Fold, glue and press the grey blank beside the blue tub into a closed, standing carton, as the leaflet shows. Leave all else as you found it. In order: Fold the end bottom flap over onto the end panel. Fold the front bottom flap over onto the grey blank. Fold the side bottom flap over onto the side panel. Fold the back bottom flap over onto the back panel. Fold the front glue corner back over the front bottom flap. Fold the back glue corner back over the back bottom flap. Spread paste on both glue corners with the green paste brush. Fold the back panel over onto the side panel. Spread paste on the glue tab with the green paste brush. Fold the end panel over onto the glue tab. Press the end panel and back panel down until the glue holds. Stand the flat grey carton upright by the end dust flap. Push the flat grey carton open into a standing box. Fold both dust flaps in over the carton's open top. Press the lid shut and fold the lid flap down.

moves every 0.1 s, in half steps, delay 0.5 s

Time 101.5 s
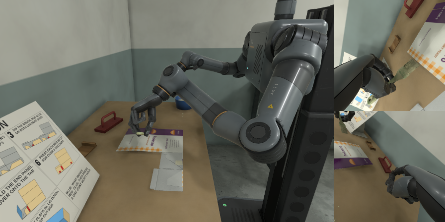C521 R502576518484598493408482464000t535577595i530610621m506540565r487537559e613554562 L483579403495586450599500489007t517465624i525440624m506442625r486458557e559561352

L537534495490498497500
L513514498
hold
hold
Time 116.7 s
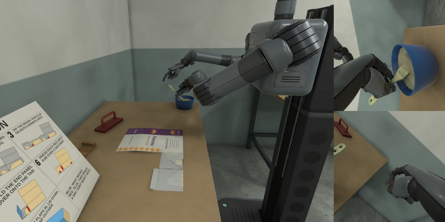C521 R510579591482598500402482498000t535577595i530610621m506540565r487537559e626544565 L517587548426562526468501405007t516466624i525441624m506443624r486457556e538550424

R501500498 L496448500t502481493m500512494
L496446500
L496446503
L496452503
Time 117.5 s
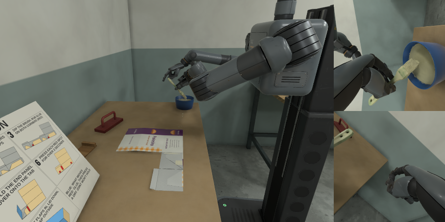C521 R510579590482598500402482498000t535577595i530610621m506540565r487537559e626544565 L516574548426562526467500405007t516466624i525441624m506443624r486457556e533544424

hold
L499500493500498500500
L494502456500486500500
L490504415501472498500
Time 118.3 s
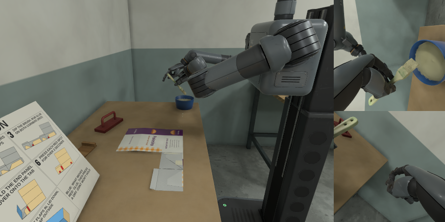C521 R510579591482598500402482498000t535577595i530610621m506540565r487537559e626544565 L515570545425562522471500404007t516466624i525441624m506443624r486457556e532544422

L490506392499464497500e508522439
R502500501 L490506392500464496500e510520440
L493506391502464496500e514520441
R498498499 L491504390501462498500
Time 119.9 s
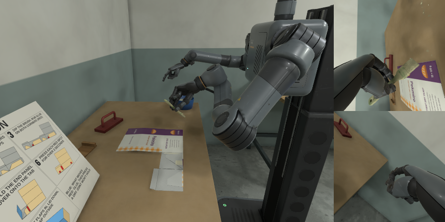C521 R509579590482598500402482498000t535577595i530610621m506540565r487537559e626545565 L508576453445570455566504425007t516466624i525441624m506443624r486457556e545562370

L498504392502462496500e588526468
L498508394499462497500e598534483
L501528411499468497500e594532494
L500546434499474497500e581528501
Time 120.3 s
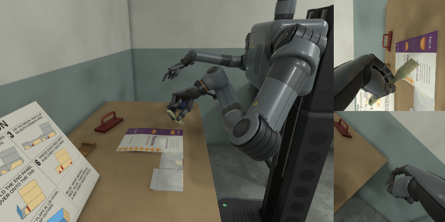C521 R509579590482598500402482498000t535577595i530610621m506540565r487537559e626544565 L508577429461572443584502446007t516466624i525441624m506443624r486457556e553561357

L500534463e550516504
L500514487499496502500
R502502501 L500502500
R502500501
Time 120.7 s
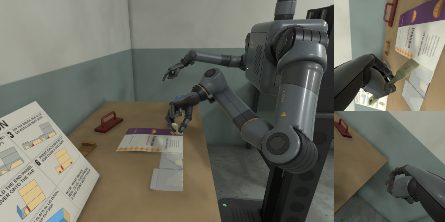C521 R510578590482598500402482498000t535577595i530610621m506540565r487537559e626544565 L508581404482575436596500473007t516466624i525441624m506443624r486457556e575566349

hold
R498500499 L501500498
Lt503481494
hold
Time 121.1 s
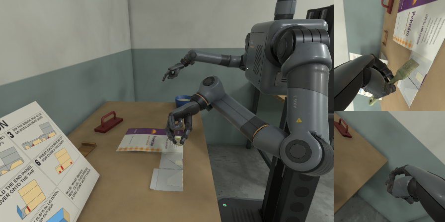C521 R510579591482598500402482498000t535577595i530610621m506540565r487537559e626544565 L508585399486575435598500479007t516466624i525441624m506443624r486457556e582568349

hold
hold
hold
hold
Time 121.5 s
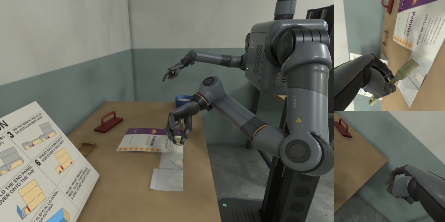C521 R509579590482598500402482498000t535577595i530610621m506540565r487537559e626544565 L508585399486574435598500479007t517466624i525441624m506443624r486457556e582568349

hold
hold
L507524499
L512546500
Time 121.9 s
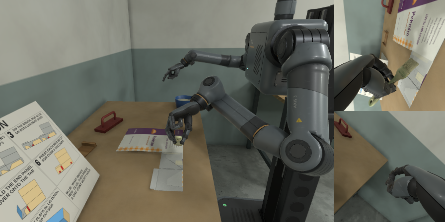C521 R509579591482598500402482498000t535577595i530610621m506540565r487537559e626544565 L508585399486574435598500479007t517466624i525441624m506443624r486457556e582568349

L510550499
L498542499
L468526501
L436510504t501480493
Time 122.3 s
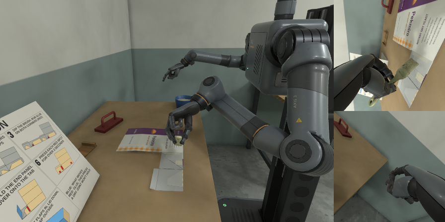C521 R509579591482598500402482498000t535577595i530610621m506540565r487537559e626544565 L508587399486574435598500479007t517466624i525441624m506443624r486457556e583568349

R500500500 L421502507e445506522
L431500506e451502519
L493498501e493498501
L560498494e540494481
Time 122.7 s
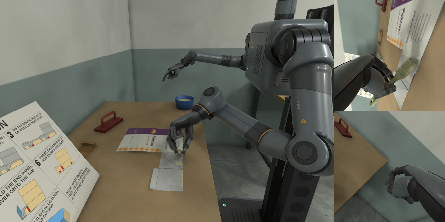C521 R510579590482598500402482498000t535577595i530610621m506540565r487537559e626544565 L507595399486574434598500479007t517467624i525442624m506443624r486457556e584569349

L598498492e561492472
L588498493e554490477
L517500498
L442502502
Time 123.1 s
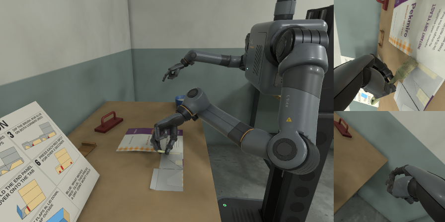C521 R509579591482598500402482498000t535577595i530610621m506540565r487537559e626544565 L496596400487574435598499479007t517466624i525441624m506443624r486457556e577569352

L403502506
L412502507
L483500502
L558498498e533494481
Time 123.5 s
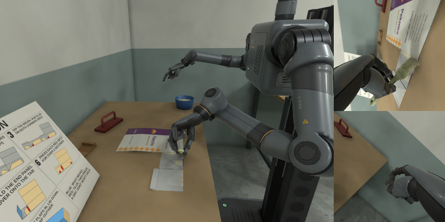C521 R510578590482598500402482498000t535577595i530610621m506540565r487537559e626544565 L510595399486574435598500479007t517466624i525442624m506443624r486457556e586568348

L597498494500500500500e557488470
L586498492e553488474
L515500497e509498496
L442502502e464508517
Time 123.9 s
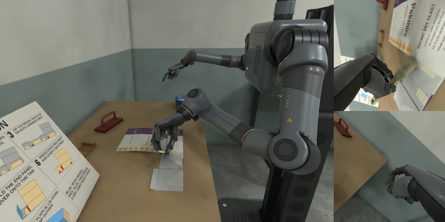C521 R509579591483598500402483498000t535577595i530610621m506540565r487537559e626544565 L496596400487574435598499479007t517466624i525441624m506443624r486457556e577570353

R496502503 L405502507e439510528
L414502508
L484500500
L557498495
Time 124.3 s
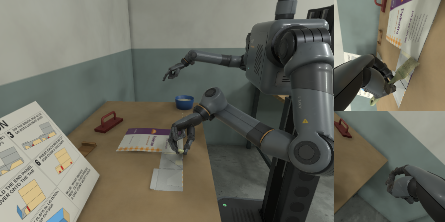C521 R510578590482598500402482498000t535577595i530610621m506540565r487537559e626544565 L511595399486575435598500479007t517466624i525441624m506443624r486457556e586568348

R502496496 L595496493
L588498493
L530500498
L468502501e474502506
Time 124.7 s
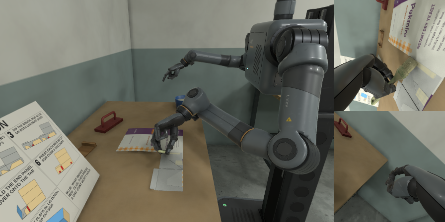C521 R509579591483598500402483498000t535577595i530610621m506540565r487537559e626544565 L496596400487574434598499480007t517466624i525441624m506443624r486457556e577569352

R499502502 L436502504e453506515
L438498505t502481493m500513493e456506517
L461470504e468502512
L487444502e478498506
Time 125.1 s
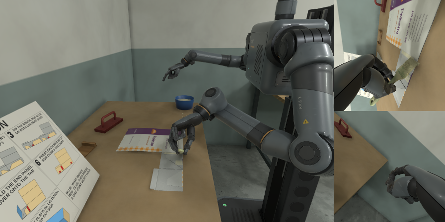C521 R510578590482598500402482498000t535577595i530610621m506540565r487537559e626544565 L512595399486575435598500479007t517466624i525441624m506443624r486457556e587568348

R500500500 L498444499e486496501
L501460498e488498500
L501480498
hold
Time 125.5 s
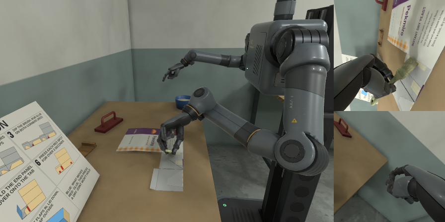C521 R510579591482598500402482498000t535577595i530610621m506540565r487537559e626544565 L499593400487574434598499480007t517467624i525441624m506443624r486457556e578569351

hold
hold
hold
hold
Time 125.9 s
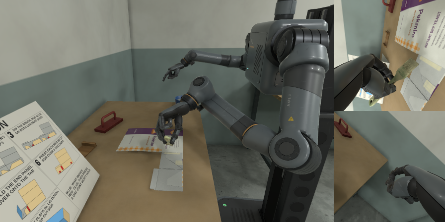C521 R509579591482598500402482498000t535577595i530610621m506540565r487537559e626544565 L499584400487575435598499479007t517467624i525441624m506444624r486457556e576569352

hold
R501500460500494500500 L458500509510502499500
R504500418500488500500 L418500517518502496500
R504502402500486500500 L400500521523504495500
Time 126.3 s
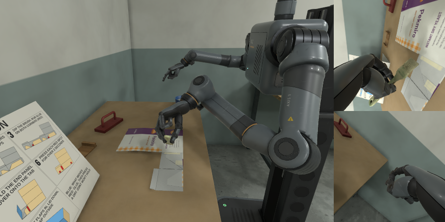C521 R510579591482598500402482498000t535577595i530610621m506540565r487537559e626544565 L500584399487575435598499479007t517467624i525441624m506444624r486457556e576569352

R501502402498486499500 L400502521524504493500
R501500402498486499500 L403500520525504496500
R503500403500484500500 L403500520525504496500e446488528
R504500402500484500500 L400500521525506496500
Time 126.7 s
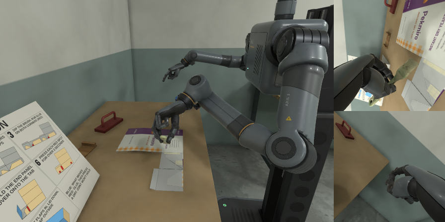C521 R510578582482598499402482494000t535577595i530610621m506540565r487537559e628545564 L491584402488579440598499479007t517467624i525441624m506444624r486457556e572569355

R501500402498486499500 L400500521525506496500
R501500402498486499500 L401500519525504496500
R501500402500484500500 L401500519525504496500
R503500403500484500500 L403502520525504496500
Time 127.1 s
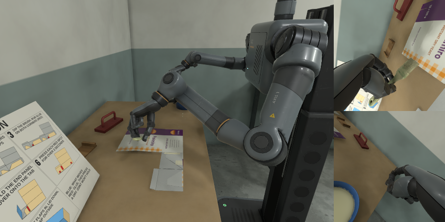C521 R510579561482598497403482483000t535577595i530610621m506540565r487537559e630547563 L470585407491589455597498476007t517467624i525441624m506444624r486457556e560568362

R503500403500486500500 L401502519524504497500
R501500402500486500500e473524492 L399500518524504497500
R499500402498484499500 L399502518525504496500
R499500402498484499500 L402510517523504496500
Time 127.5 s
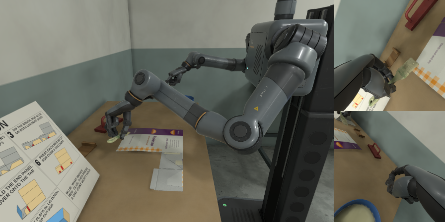C521 R510579543483598496405483474000t535577595i530610621m506540565r487537559e629548562 L452586411494595469596497473007t517467624i525441624m506444624r486457556e551565368

R500500409500486500500 L408522518520504497500e441424559
R501500444499492502500 L440550510514502499500e460444549
L472572501508500502500
L494566499
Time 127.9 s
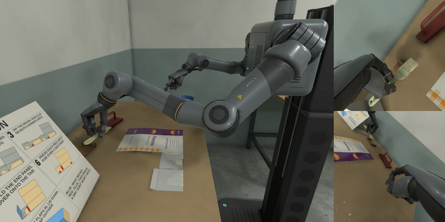C521 R511579519484599494409483462000t535577595i530610621m506540565r487537559e623553561 L429587417499599489595498469007t517467624i525441624m506444624r486457556e534554380

L498540499
R500500500 L500518500
hold
hold
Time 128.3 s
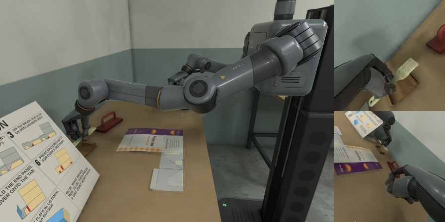C521 R510579506484599493412483457000t535577595i530610621m506540565r487537559e617556560 L416595420502600499594498467007t517467624i525441624m506444624r486457556e525543390

hold
hold
hold
hold
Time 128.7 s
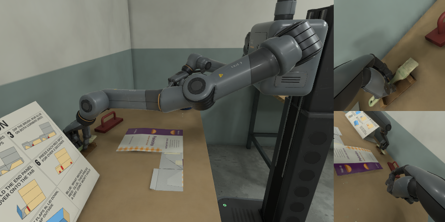C521 R510579506484598492412482457000t535577595i530610621m506540565r487537559e617556559 L415602420500600500594500467007t517467624i525441624m506444624r486457556e525543394

hold
hold
L500500500
hold
